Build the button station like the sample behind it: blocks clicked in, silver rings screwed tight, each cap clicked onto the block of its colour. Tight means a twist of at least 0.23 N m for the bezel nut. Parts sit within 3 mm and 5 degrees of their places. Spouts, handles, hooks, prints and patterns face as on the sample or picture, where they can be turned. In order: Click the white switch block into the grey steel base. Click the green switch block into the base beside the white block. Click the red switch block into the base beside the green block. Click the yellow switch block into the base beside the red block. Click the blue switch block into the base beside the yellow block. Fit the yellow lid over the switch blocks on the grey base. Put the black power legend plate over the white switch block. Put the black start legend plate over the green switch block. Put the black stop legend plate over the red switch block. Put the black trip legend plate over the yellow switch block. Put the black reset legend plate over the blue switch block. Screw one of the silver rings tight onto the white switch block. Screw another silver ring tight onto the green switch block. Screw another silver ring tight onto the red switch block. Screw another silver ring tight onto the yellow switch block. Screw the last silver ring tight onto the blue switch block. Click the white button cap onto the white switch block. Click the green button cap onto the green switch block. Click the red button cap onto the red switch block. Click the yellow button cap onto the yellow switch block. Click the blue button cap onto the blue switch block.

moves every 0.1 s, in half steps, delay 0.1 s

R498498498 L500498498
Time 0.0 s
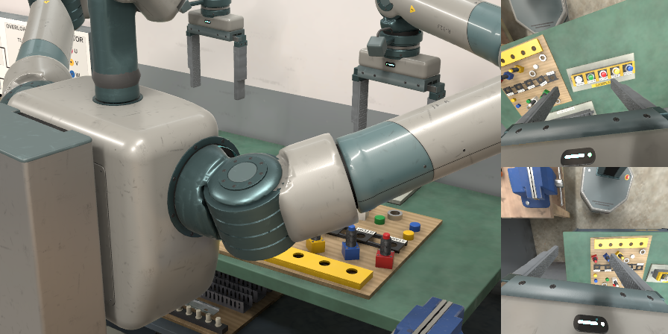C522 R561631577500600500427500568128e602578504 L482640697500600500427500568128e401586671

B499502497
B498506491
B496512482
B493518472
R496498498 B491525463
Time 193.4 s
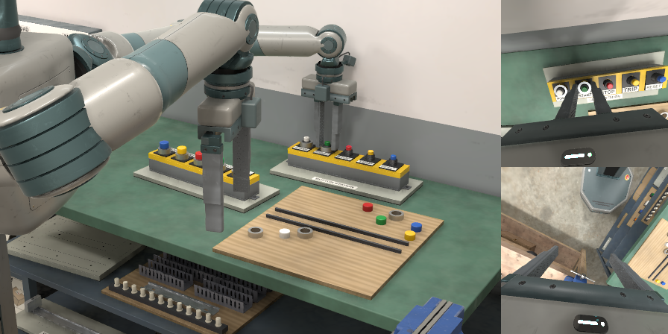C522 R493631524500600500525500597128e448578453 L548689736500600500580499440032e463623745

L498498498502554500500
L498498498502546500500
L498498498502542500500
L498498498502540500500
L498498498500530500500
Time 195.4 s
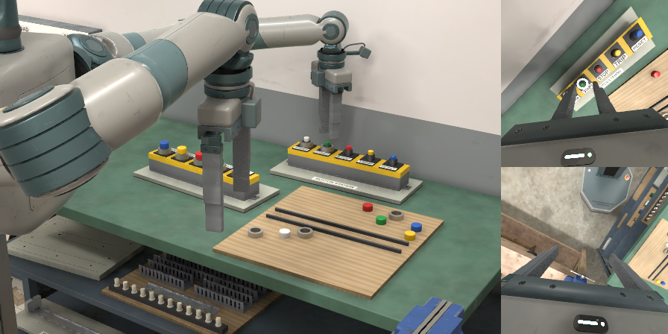C522 R493631524500600500525500597128e448578453 L549679735500600500540500408041e464622744

L516470455502452500500e534504481
L518482455500452500500
L518490455500450500500
L518496454500452500500
L518496454500450500500
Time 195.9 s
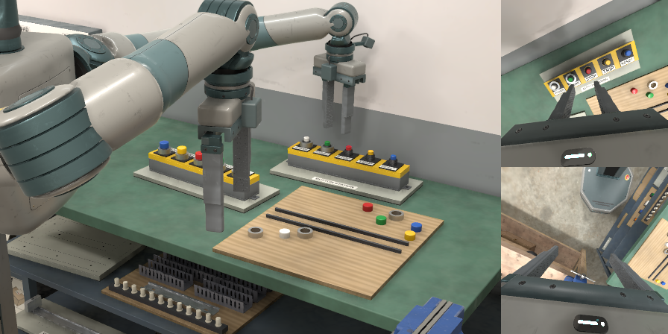C522 R493631524500600500525500597128e448578453 L553674726500600500568500427048e470622741

L518498454500452500500
L518496455500450500500
L518498455500452500500
L518496454500450500500
L518498454500452500500
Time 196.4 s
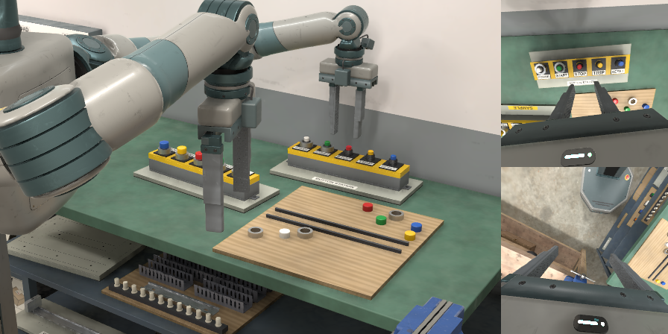C522 R493631524500600500525500597128e448578453 L558674716500600500591500459048e477626736

L518496454500450500500
L518498455500450498500
L518498454500450498500
L518498454500452500500
L518496454500452500500
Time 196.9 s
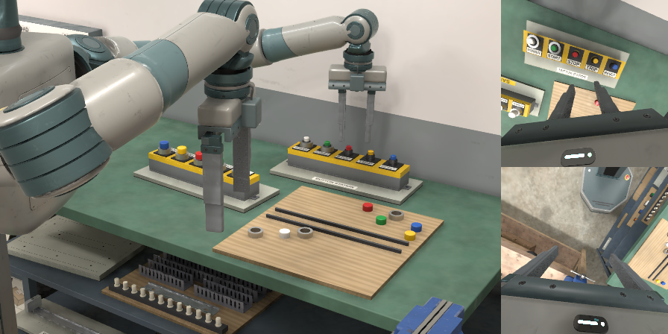C522 R493631524500600500525500597128e448577453 L562674706500600500600500494048e483628731

L518496455500452500500
L518496455500450500500e528496475
L518498454500450500500e530488475
L518496454500450500500e531490473
L516496453500452500500e531502469
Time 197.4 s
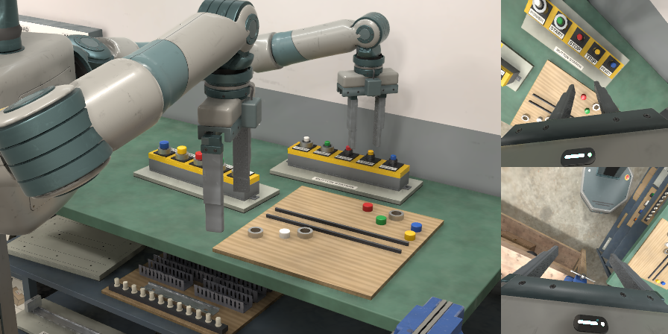C522 R493631524500600500525500597128e448578453 L566674698500600500597500526048e488629727

L518498454500452500500e529504469
L518498455500452500500e529496471
L518498455500450500500e529492471
L518496455500450500500
L518496454500450498500
